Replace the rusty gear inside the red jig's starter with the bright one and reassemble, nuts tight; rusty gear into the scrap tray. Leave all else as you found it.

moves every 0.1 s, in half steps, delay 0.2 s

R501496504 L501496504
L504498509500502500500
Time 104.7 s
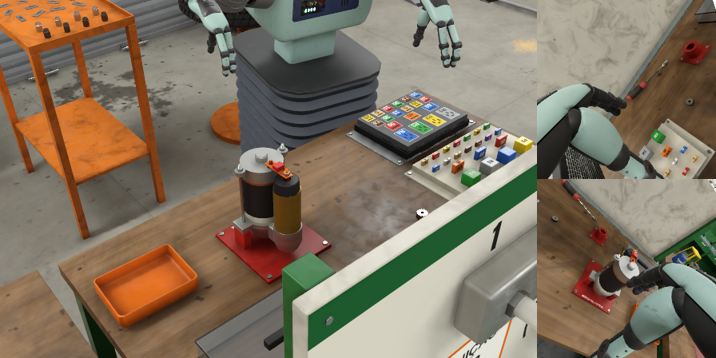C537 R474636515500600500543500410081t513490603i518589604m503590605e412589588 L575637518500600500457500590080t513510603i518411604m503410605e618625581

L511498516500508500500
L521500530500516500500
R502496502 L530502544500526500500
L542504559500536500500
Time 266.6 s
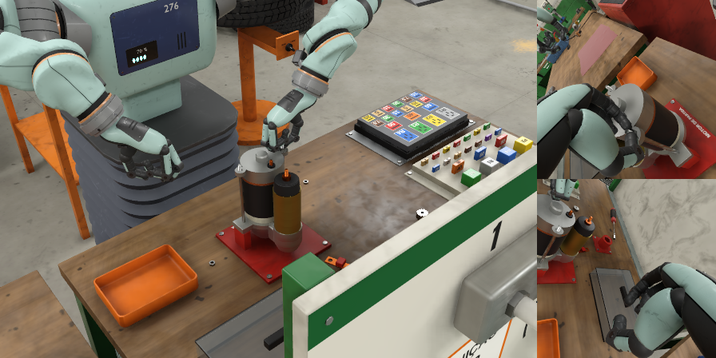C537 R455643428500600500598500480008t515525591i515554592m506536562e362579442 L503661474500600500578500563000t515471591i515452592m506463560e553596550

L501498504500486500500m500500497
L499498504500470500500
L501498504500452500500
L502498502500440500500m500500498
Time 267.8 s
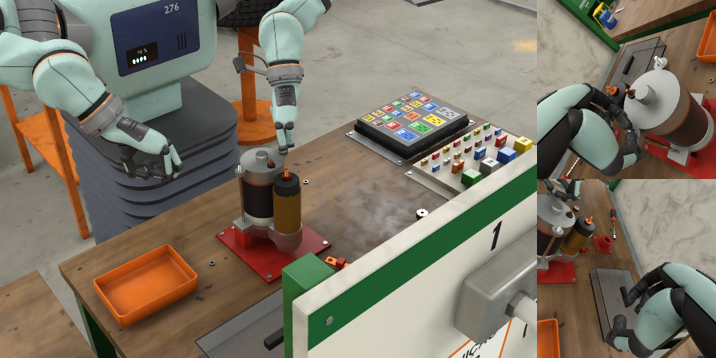C537 R456643428500600500598500480008t515525591i515554592m506536562e362579442 L503661474500600500470500595000t515470591i516452592m506462553e541578540

L501498504500398498500e394450427
L501498504500398498500
L501498504500400500500
L503498507500400500500e389476454
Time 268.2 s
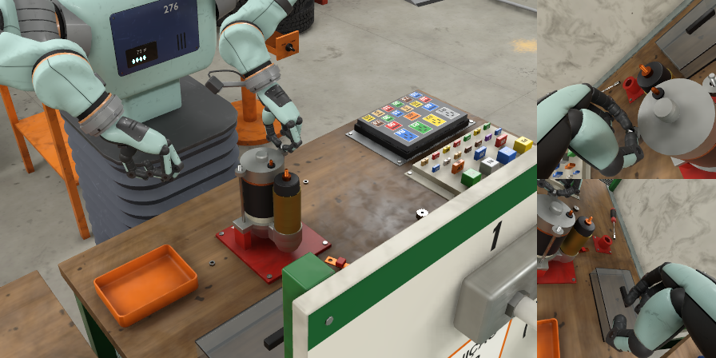C537 R455643428500600500598500480008t515525591i515554592m506536562e363579442 L503661474500600500412500548000t514470591i516453592m506462553e520569525

L501498506500412500500t502489494i502510494e379474463
L501498504500448500500t500497499i500502499
L502498502t499500500i499499500
Lt500502500i495497500
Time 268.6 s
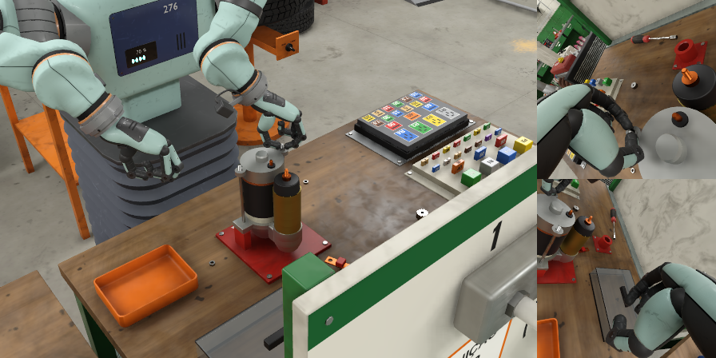C537 R455643428501600500598500480008t515525591i515554592m506536562e363578441 L503661474500600500402500483000t514471591i520454592m506462553e501564519

Lt500502500i498496500
Lt501503499i499496500
Lt501503499i500496500
Li499497500
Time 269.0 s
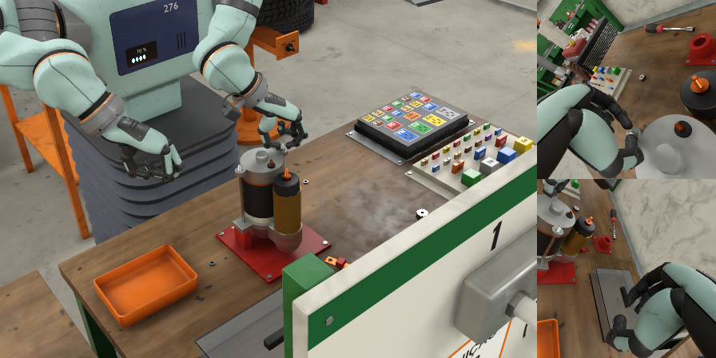C537 R456643428500600500598500480008t515525591i515554592m506536562e363579442 L504661474500600500402500480004t514473591i516451592m506462553e500564518

Lt500501500m500501504
Lt500499501m500500505
L501496504500512500500t500499500m500500505
L500496502500552500500m500500505
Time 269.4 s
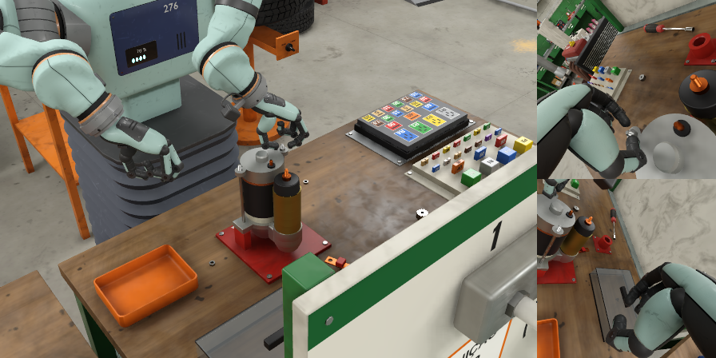C537 R455643428501600500598500480008t515525591i515554592m506536562e363579442 L503661474500600500402500480007t515475590i515447592m506463554e500564518

L500496502500588500500m500501504
L499496504500602500500m500501504
L499496504498604500500
L500496502498604500500
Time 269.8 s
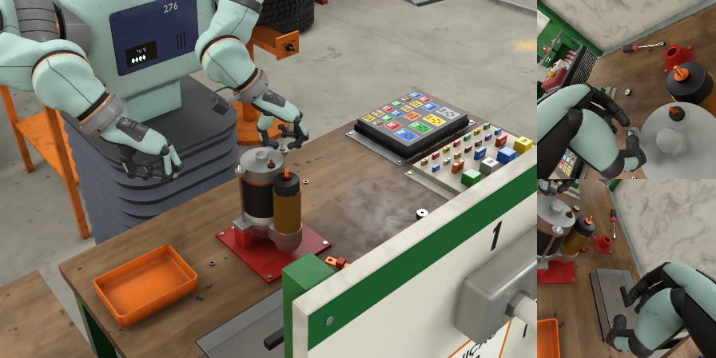C537 R455643428501600500598500480008t515525591i515554592m506536562e363579442 L503660474500600501403500525006t515474590i515447592m506463560e510562524

L502498502500606500500
L502498502500606502500
L502498502500604502500e585540569
L502498502500604502500
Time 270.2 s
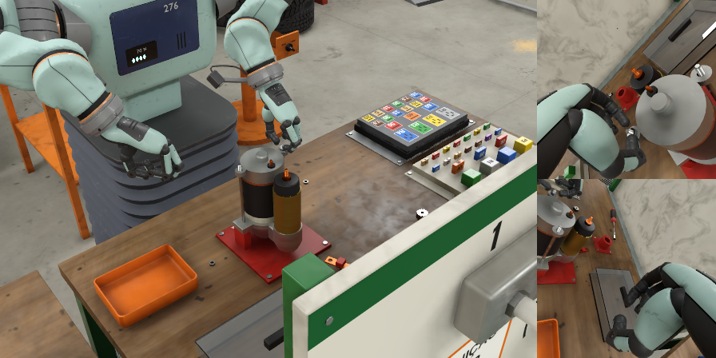C537 R456643428501600500598500480008t515525591i515554592m506536562e363579442 L503660474501600501451500587006t515474590i515447592m506463562e532568538

L502498502500600500500e512494531
L498498502500582502500
L499496496498562502500e397426452
L501492494496556501500e398442446
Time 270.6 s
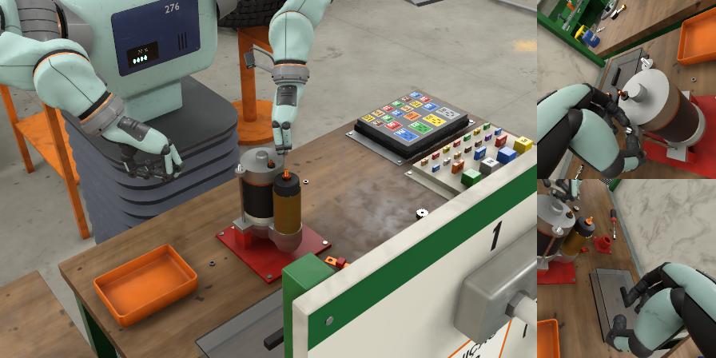C537 R456643428500600500598500480008t515525591i515554592m506536562e362579442 L503661475501600501524499597006t515474590i515447592m506463562e535567544

L498494500500566500500e451486460
L497498504500586500500e498522467
L501502506502600500500e530546473
L503502507502606500500e544564474
